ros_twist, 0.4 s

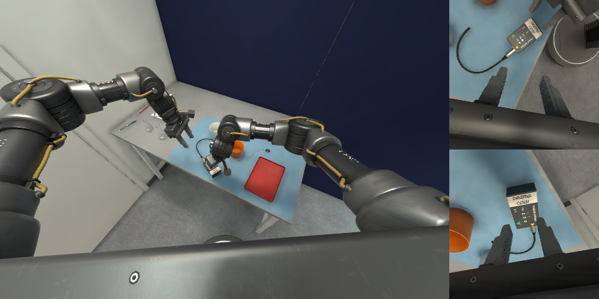R 513 16 946, 25 17 -95, -56 83 0, 38. L 575 133 1054, -10 -30 -95, -94 33 0, 50. Base. Camera 123 -5 1587, 59 -4 -81, -6 -100 0

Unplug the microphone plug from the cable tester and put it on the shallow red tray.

right_twist: {linear: {x: -0.014, y: -0.006, z: -0.019}, angular: {x: 0.00, y: -0.02, z: -0.07}}
right_gripper: {position: 0.082}
left_twist: {linear: {x: 0.000, y: 0.000, z: 0.000}, angular: {x: 0.00, y: 0.00, z: 0.00}}
left_gripper: {position: 0.050}
cmd_vel: {linear: {x: 0.000, y: 0.000}, angular: {z: 0.000}}
